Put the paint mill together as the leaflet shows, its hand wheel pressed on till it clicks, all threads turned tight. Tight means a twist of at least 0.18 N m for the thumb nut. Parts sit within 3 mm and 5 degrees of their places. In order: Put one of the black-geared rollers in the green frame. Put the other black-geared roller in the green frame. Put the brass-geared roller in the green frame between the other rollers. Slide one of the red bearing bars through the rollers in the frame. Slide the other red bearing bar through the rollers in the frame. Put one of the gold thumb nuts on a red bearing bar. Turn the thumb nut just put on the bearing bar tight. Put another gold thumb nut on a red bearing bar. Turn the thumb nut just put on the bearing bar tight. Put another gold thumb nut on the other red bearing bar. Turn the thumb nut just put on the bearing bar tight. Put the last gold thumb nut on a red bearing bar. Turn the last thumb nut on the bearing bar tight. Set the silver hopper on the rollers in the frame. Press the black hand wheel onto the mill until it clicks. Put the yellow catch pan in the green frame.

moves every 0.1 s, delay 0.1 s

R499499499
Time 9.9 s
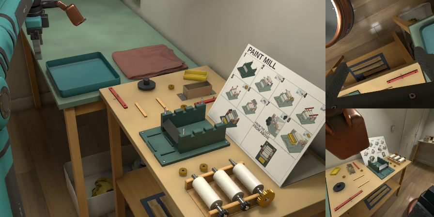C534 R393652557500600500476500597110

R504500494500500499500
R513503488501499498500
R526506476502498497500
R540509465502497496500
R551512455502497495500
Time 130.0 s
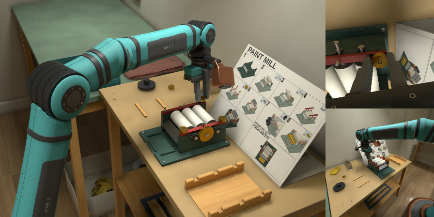C534 R533692546506599486593500536025

R499499498500582500500
R499499499499575500500
R499499499499554500500
hold
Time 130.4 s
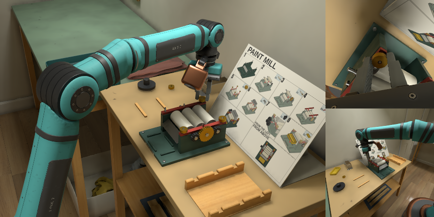C534 R533692546494599486591500459025

hold
R499499499500504500500
hold
hold
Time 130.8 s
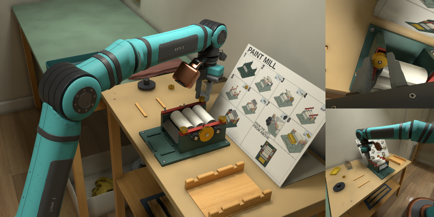C534 R533692546492599486586500449025

R499499499500500500510
hold
hold
hold
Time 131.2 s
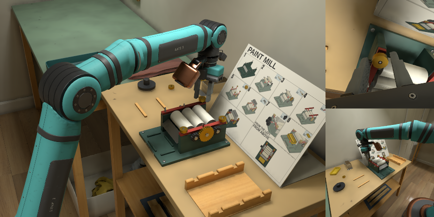C534 R533692546492599486586500449035

R500498498500493500505
R500498498500472500500
R500498498500449500505
R499498499500431500500
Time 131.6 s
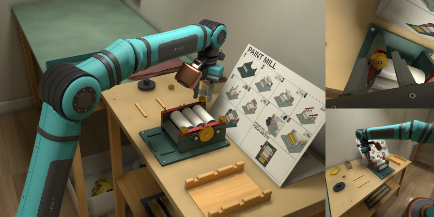C534 R533692546494599486592500461044

R499498499500422500505
R499498499500419499500
R499498499500419499500
R500498499500419499500
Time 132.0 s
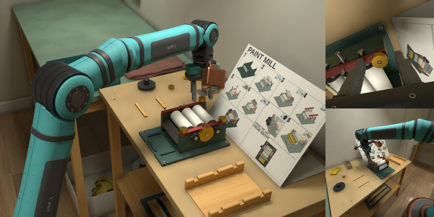C534 R533692545505599486593500537050

R500498499500420499500
R500498499500422499500
R499499499500423499503
R499498499500425499500
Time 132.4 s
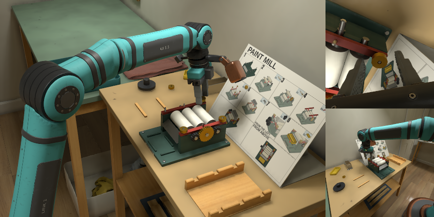C534 R533692546514599494535500594050

R499499499500426500500
R499498499501428500500
R499498499501428500500
R499498499501429500500
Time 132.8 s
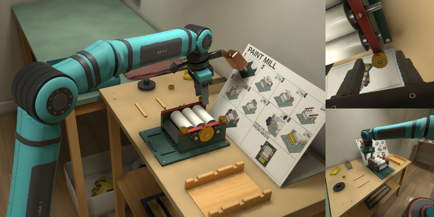C534 R533692546514599506460501592053

R500498499501428500500
R500498500501428500500
R499498499501428500500
R499499499501428500500
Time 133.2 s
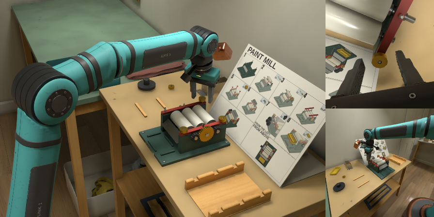C534 R533692546506599514408500540053

R499499499500427500500
R499499499500425500500
R499498499500423501500
R499498498500422501500
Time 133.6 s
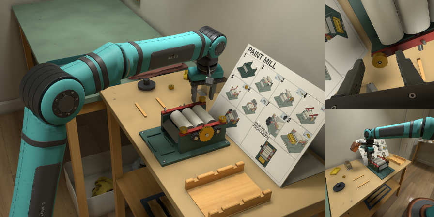C534 R533692546496599514406501465053

R499499498500420501500
R499499499500432501500
R499498499500450501460
R499498499500471501460
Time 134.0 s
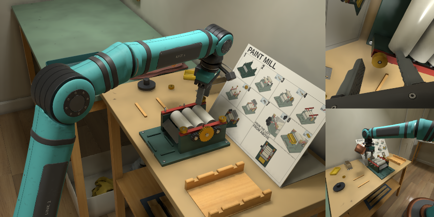C534 R533692546486599507458501409053

R499498498500486500460
R499498498500494500475
hold
R500498499500515500500
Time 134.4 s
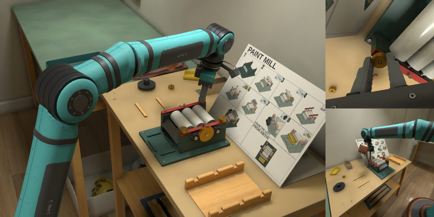C534 R532692546485599504476500403023

R500498499500538500500
R500498499500560500500
R500498499500572500500
R500498499500576500500
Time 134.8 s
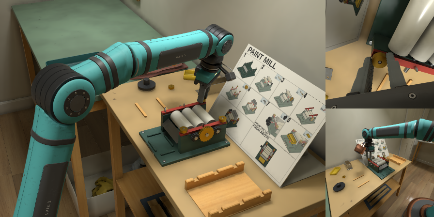C534 R533692546487599509442500419023

R500498499500576500500
R500498499500575500500
R500498499500574500500
R500498499500573500500
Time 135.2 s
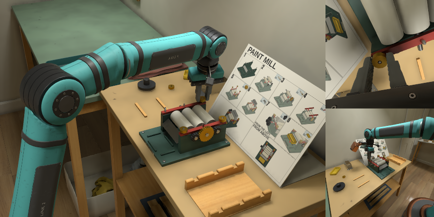C534 R533692546499599515400500493023

R500498499500573500500
R499498499500572500500
R499498499500572499500
R499498499500572499500
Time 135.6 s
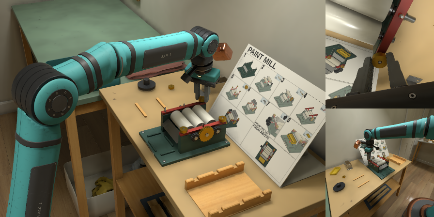C534 R533692546510599512423500564023

R499498499500572499500
R499498499500572499500
R499498498500573499500
R499498498500574500500
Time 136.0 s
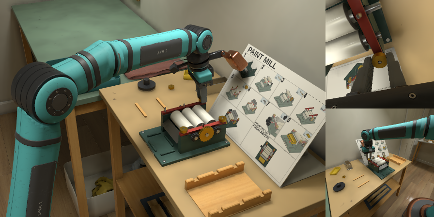C534 R533692546515599502487500599023

R499498498500576500500
R499498499500578500500
R499498499500579500500
R499498499500581500500
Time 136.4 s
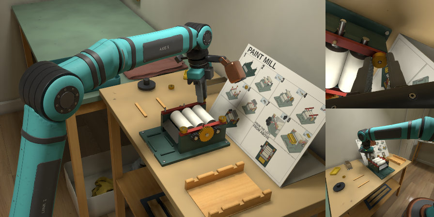C534 R533692545513599492554500584023

R499498499500581500500
R499498499500577500500
R499498499500556500500
R499498499500533500500
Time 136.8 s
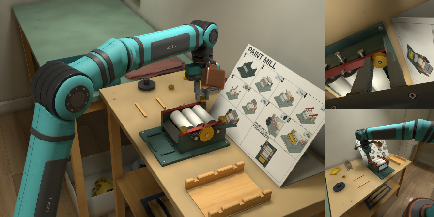C534 R533692545503599485598500518023

hold
hold
hold
hold
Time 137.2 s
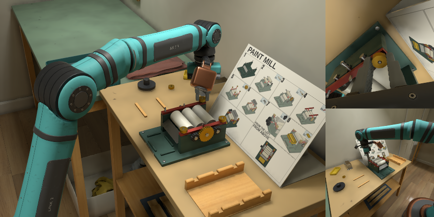C534 R533692545500599485600500499023

R499498499500500500512
hold
hold
hold
R500498499500495500505
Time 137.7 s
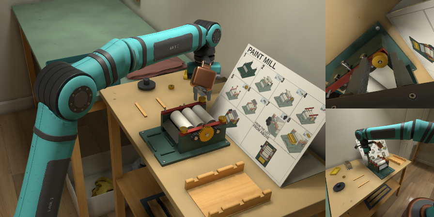C534 R533692545500599485600500499035

R500498499500474500500
R500498499500451500505
R499498499500432500500
R499498499500423499505
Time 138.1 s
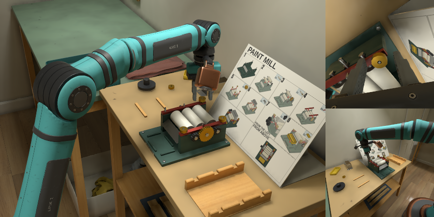C534 R533692545502599485598500517045

R499497499500421499500
R500498499500421499500
R500498499500422499500
R500498499501423499500
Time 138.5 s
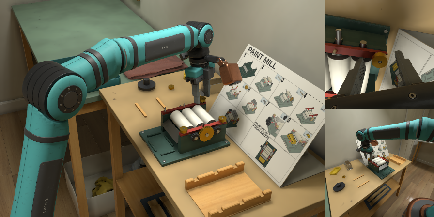C534 R533692546513599492547501588050

R499498499501425499500
R499498499501426500503
R499498499501427500500
R499498499501428500500
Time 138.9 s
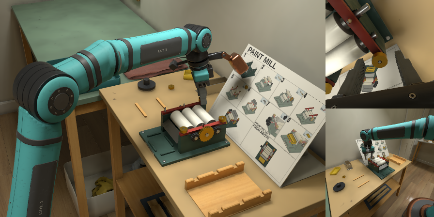C534 R533692546515599503480500598053

R500499499501428500500
R500498499501429499500
R499498499501428499500
R499498499501428500500
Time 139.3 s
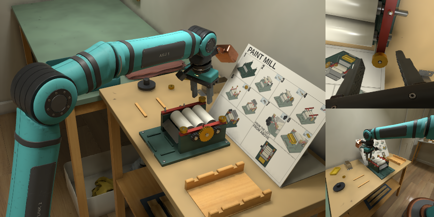C534 R533692546509599512419500558053

R499499499500427500500
R499499499500426500500
R499499499500425500500
R499498499500424501500
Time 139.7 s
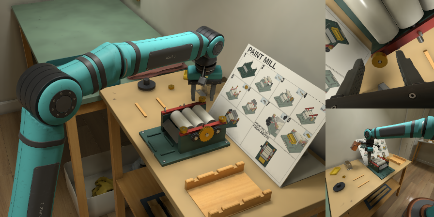C534 R533692546497599515403501477053

R499498498500422501500
R499499499500421501500
R499498499500426501500
R499498499500436501460
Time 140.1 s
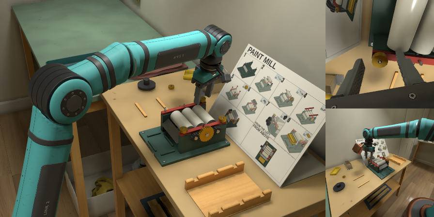C534 R533692546488599509441500419053

R500499499499453500460
R500498498500472500460
R499498499500487500475
hold
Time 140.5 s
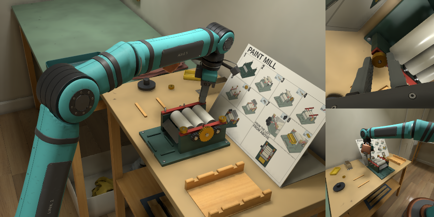C534 R533692546485599501495500400024

R499499499500514500500
R499499499500537500500
R499499499500559500500
R500499499500572500500
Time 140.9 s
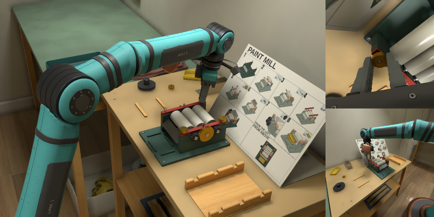C534 R533692546485599502487500401023

R500499499500577500500
R500499499500578500500
R500499499500578500500
R500499499501577500500
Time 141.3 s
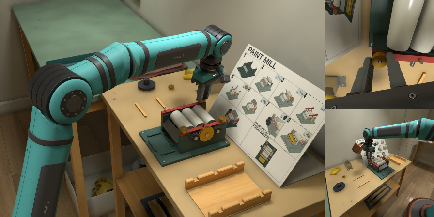C534 R533692546491599513417500445023

R500499499501576500500
R500499499501575500500
R500499499501574499500
R499499499500573499500
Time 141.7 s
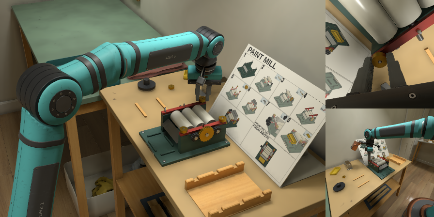C534 R533692546501599515401500511023

R499498499500572499500
R499498499500572499500
R500498499500571499500
R500498499500571499500
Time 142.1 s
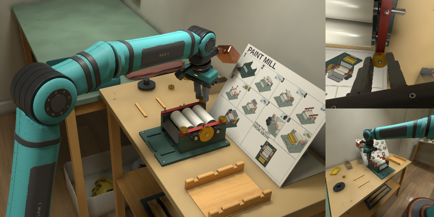C534 R533692546512599510435500576023

R500498499500572499500
R499498499500573499500
R499498499500575499500
R499498499500576499500
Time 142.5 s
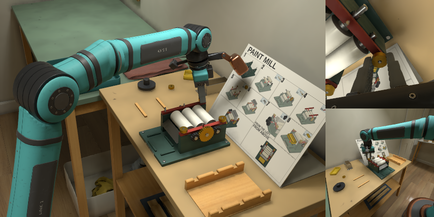C534 R533692546515599498514500599023

R499498499500577500500
R499498499500579500500
R499498499500580500500
R499498499500581500500
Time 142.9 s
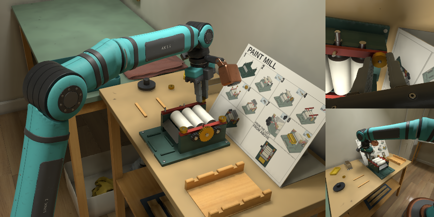C534 R533692545510599488574500567023

R499498499500579500500
R499498499500561500500
hold
R499498499500517500500
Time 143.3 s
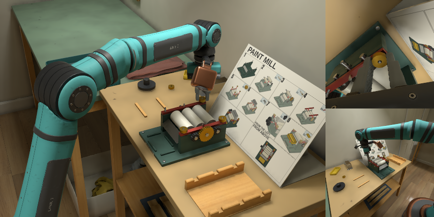C534 R533692545499599484600500492023

hold
hold
hold
R499498499500500500512
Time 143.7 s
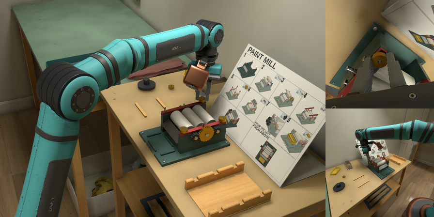C534 R533692545497599485597500478023

hold
hold
hold
R500499499500498500505
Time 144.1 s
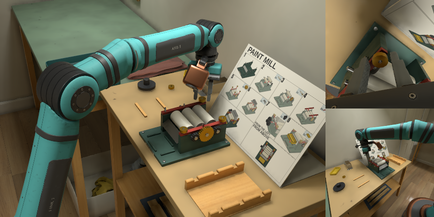C534 R532692546497599485597500478035

R500499499500479500500
R500499499500455500505
R499498499500435500500
R499498499500424500505
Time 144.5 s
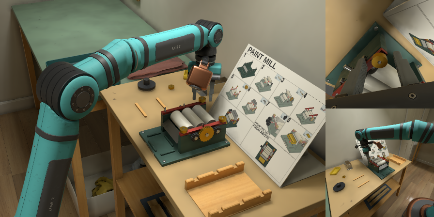C534 R533692546500599484600500501045

R499498499500421499500
R500499499500420499500
R500498498500422499500
R500498499500423499500
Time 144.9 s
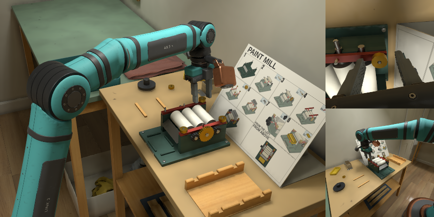C534 R533692546510599488575500566050

R499498499501425500500
R499498499501426500503
R499499499501427500500
R499498499501428499500
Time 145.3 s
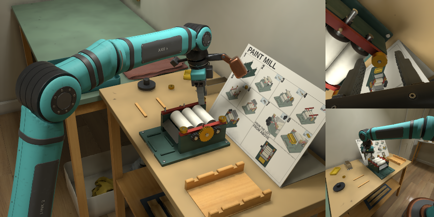C534 R533692546515599499505501600053

R499498499501428499500
R499498499501428499500
R500499499501428500500
R499498499501428500500
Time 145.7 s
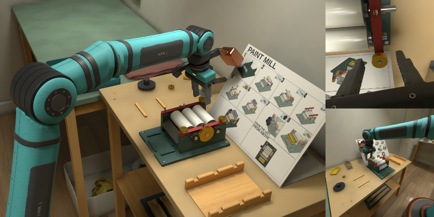C534 R533692546511599511429500570053

R499498499500428500500
R499498499500427500500
R499499499500428500500
R499499499500431501460
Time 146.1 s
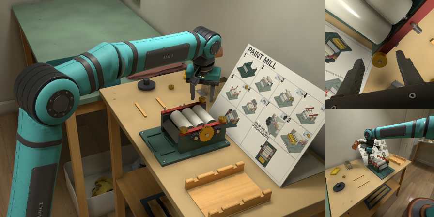C534 R533692546502599515401501512053

R499498499501446501460
R499498499501466501460
R500499499500484501472
R500499499500495500500
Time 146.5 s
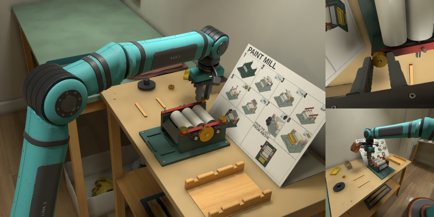C534 R533692546493599514412500452024

R500499499500514500500
R500499499500537500500
R500499499500557500500
R500499499500568500500
